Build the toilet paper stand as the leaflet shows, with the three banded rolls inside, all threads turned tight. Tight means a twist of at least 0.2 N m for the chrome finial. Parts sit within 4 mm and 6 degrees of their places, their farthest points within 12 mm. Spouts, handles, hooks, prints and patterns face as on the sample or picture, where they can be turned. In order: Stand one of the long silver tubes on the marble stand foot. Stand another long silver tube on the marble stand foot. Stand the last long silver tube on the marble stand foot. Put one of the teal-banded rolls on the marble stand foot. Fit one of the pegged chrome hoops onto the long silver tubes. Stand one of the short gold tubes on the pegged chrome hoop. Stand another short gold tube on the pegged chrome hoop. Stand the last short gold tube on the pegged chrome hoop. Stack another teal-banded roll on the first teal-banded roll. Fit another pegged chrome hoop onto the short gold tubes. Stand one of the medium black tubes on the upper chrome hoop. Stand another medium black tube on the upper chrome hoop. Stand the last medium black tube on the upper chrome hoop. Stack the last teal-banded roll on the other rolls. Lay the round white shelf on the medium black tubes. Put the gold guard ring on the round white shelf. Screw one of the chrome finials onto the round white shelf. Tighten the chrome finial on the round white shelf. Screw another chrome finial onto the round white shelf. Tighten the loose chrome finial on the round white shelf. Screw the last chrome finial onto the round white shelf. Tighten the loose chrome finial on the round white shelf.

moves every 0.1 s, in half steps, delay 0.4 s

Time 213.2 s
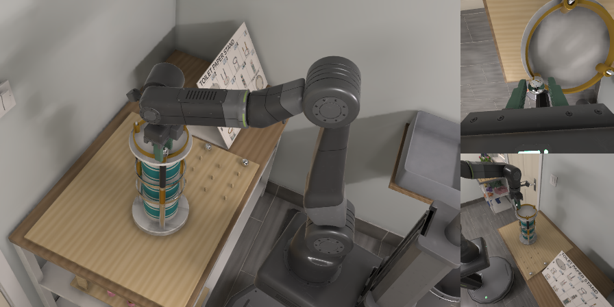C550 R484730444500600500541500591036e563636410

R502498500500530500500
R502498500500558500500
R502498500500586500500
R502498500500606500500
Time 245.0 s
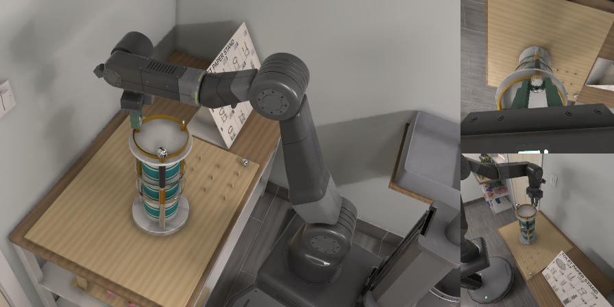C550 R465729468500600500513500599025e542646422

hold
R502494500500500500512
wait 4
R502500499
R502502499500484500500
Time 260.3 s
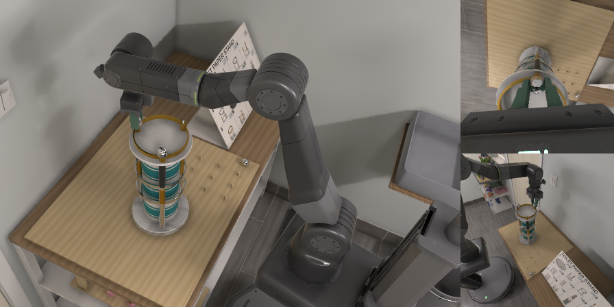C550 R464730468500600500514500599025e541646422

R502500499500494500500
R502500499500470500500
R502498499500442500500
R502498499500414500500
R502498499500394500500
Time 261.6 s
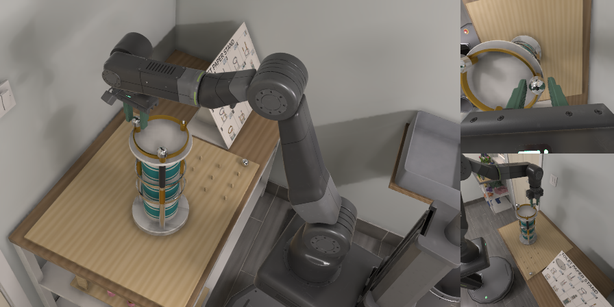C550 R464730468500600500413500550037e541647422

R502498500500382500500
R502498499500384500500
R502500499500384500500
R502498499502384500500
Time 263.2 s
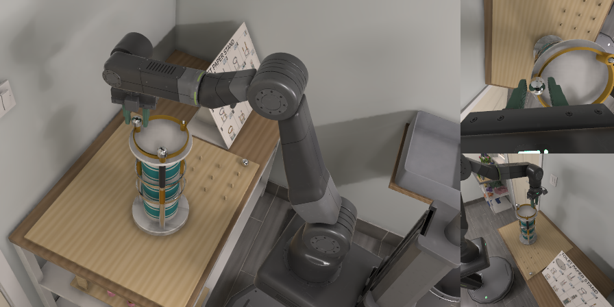C550 R464730468500600500600500499037e541646422

R502500499500458500500
hold
hold
R502498500500506500500
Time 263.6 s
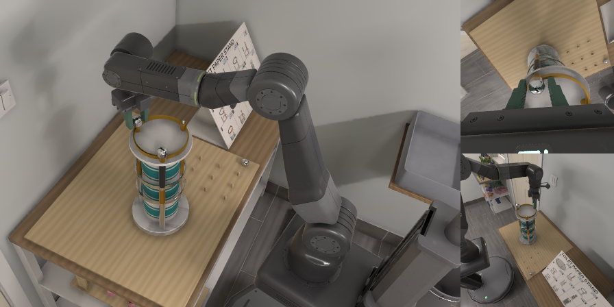C550 R464730468500600500568500573037e541646422

R502498500500530500500
R502498500500558500500
R502498499500586500500
R502498499500608500500
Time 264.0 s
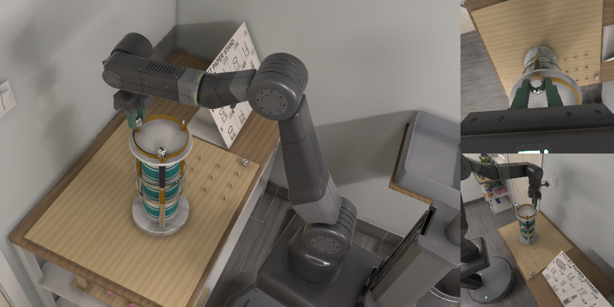C550 R464730468500600500554500584026e541646422

R504498501500616500500
R504498501500616500500
R502498500500616500500
R502498499500616500500
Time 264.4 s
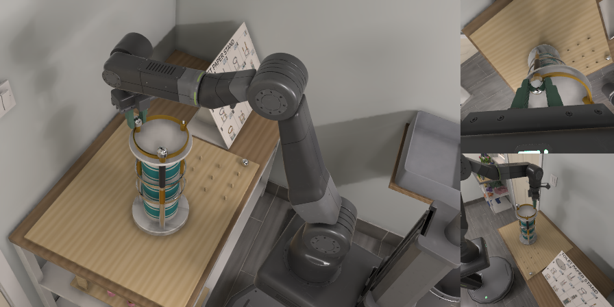C550 R464730468500600500583500556026e541647422

R502498499500618500500
R502498500500618500500
R504498501500616500500
R504498501500616500500
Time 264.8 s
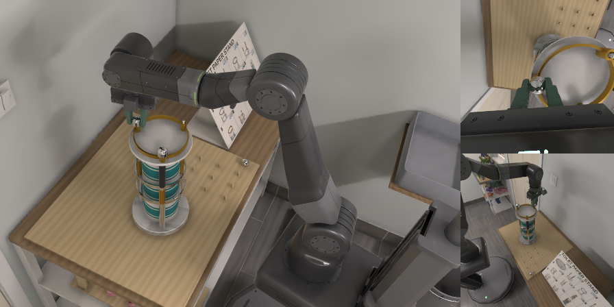C550 R464730468500600500598500482026e541647422

R502498499500618500500
R502498499500618500500
R502498500500616500500
R504498501500616500500
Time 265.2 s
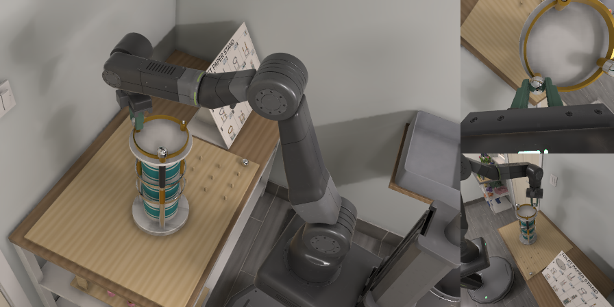C550 R464730468500600500538500408026e541647422

R504498501500616500500
R502498499500616500500
R502498499500618500500
R502498499500618500500
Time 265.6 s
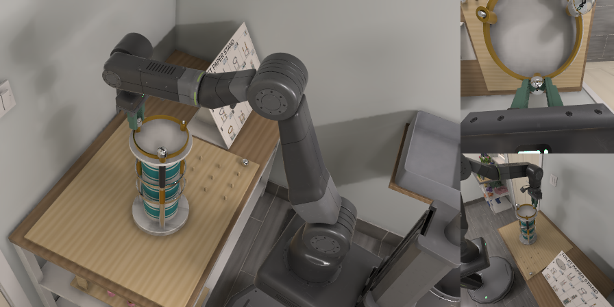C550 R464730468500600500452500412026e541647422

R504498501500616500500
R504498501500616500500
R502498499500618500500
R502498499500618500500
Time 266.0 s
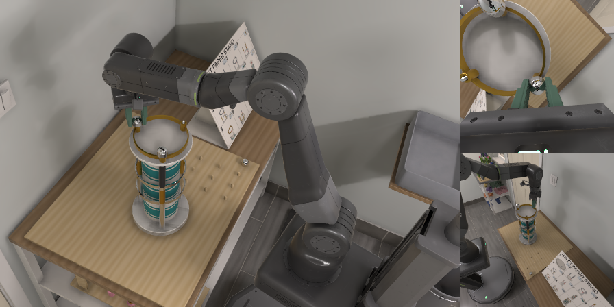C550 R464730468500600500404500470026e541646422

R502498499500616500500
R502498500500612500500
R502498500500596500500
R502498500500576500500
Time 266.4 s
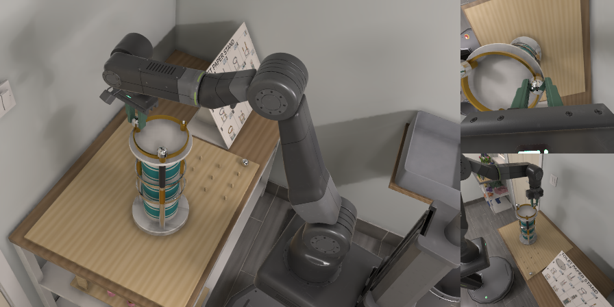C550 R464730468500600500417500556026e541646422

R502498499500542500500
R502498499500514500500
hold
hold
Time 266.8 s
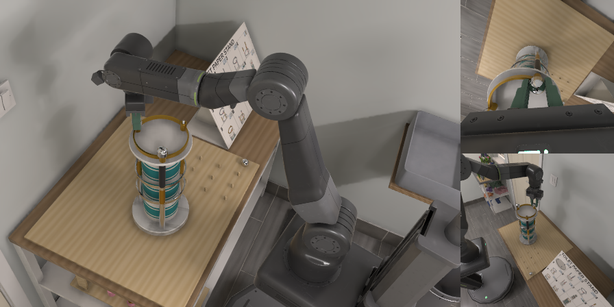C550 R464730468500600500495500600026e541647422

hold
hold
R504498501
hold
hold
R504498501500500500511
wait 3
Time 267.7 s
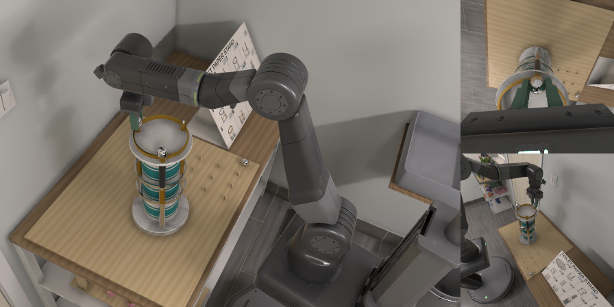C550 R464730468500600500514500599026e541646422

hold
R502500499
R502500499500486500500
R502498499500460500500
R502498499500434500500
R502498499500412500500
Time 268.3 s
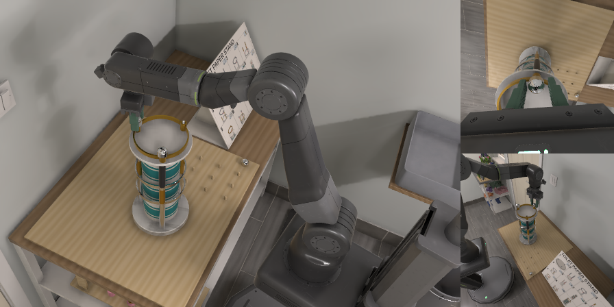C550 R465730468500600500514500599037e541646422

R502498499500400500500
R502498500500396500500
R502500500500396500500
R502500500500396500500
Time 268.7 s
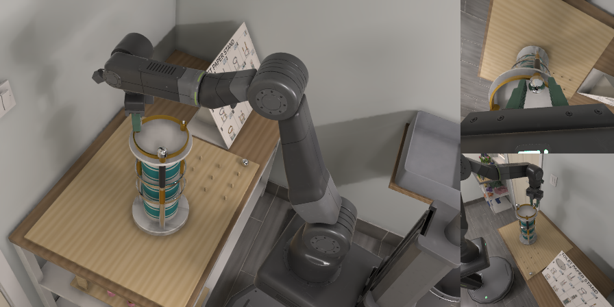C550 R465730468500600500486500599037e541646422

R502498499500396500500
R502498499500396500500
R502498499500396500500
R502498500500396500500
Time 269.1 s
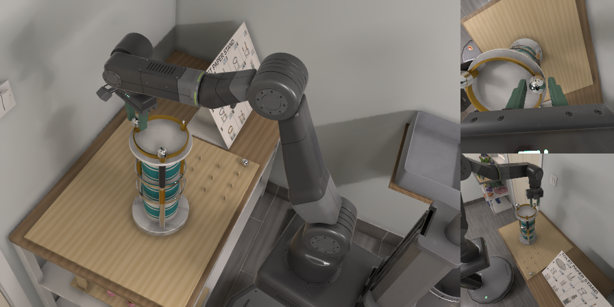C550 R465730468500600500421500561037e541647422

R502498500500396500500
R502500499500396500500
R502500499500406500500
R502498499500422500500
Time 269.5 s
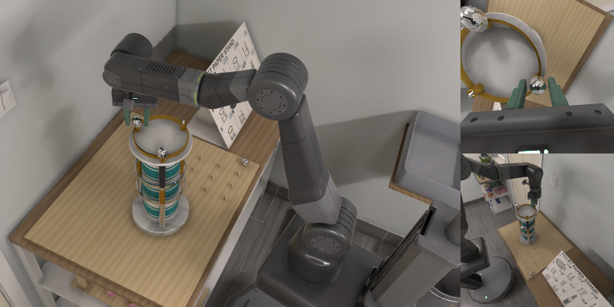C550 R465730468500600500401500486037e541646422

R502498500500448500463
R502498500500478500500
hold
hold
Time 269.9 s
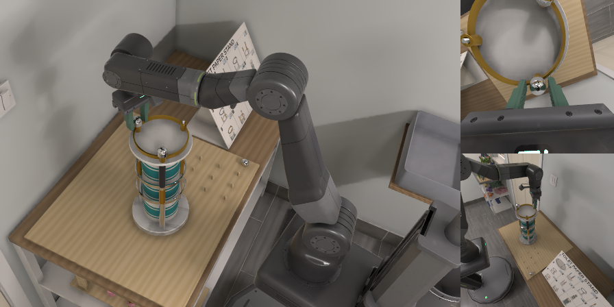C550 R465730468500600500438500421037e541647422

R504498499
hold
R504498499500516500500
R504498501500544502500
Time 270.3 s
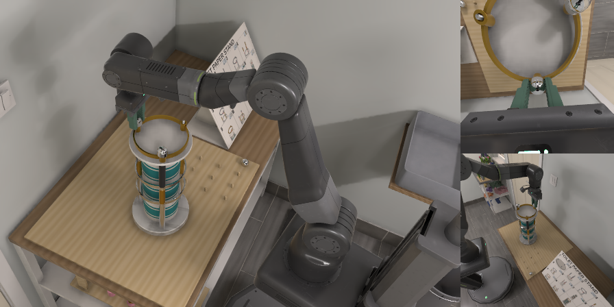C550 R464730468500600500458500409025e541647422

R504498501500572502500
R502498500500598500500
R502500500500612500500
R502500500500616500500
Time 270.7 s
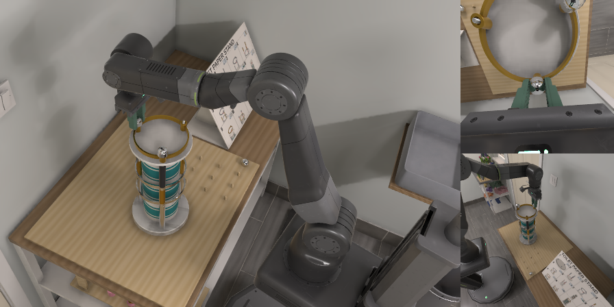C550 R465730468500600500450500414025e541646422

R504498501500616500500
R504498501500616500500
R504498501500606502500
R504498501500586502500
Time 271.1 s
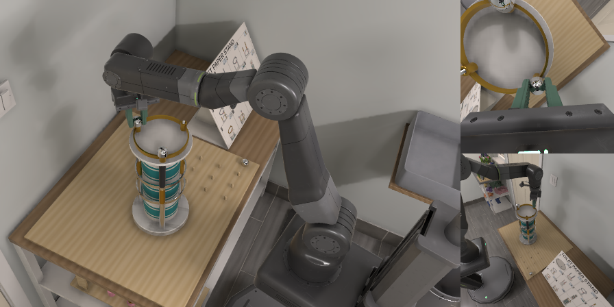C550 R464730468500600500404500471025e541646422

R504498501500558500500
R504500501500526500500
hold
R502500499500502500500
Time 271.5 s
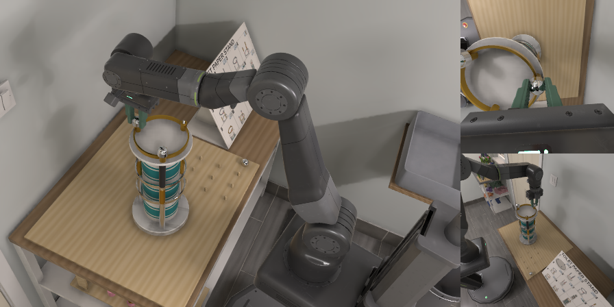C550 R464730468500600500410500543025e542646422

hold
hold
R504498499500520500500
R504498499500540500500
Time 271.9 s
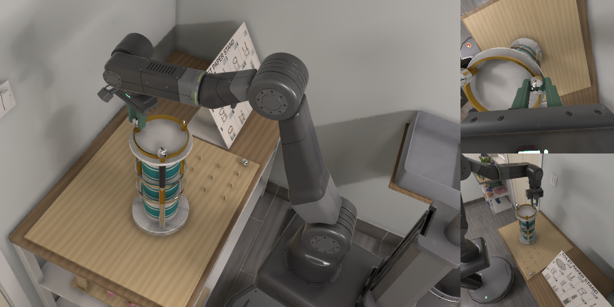C550 R465730468500600500424500565025e542646422

R504498501500558500500
R502500500500568500500
R502498499500562500500
R502498499500550500500
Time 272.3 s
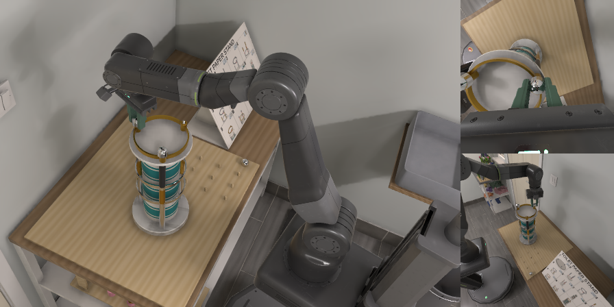C550 R465730468500600500428500569025e542646422

R502498499500530502500
hold
R502498499500504500500
hold
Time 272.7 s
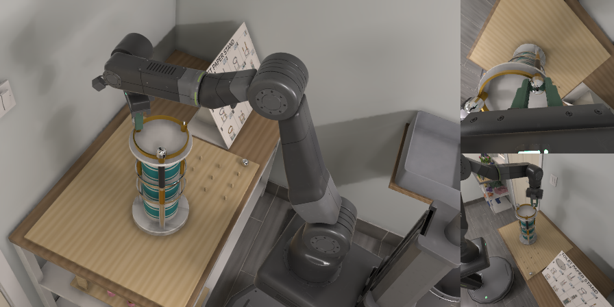C550 R465730468500600500468500595026e541646422

hold
R502500499500500500514
hold
hold
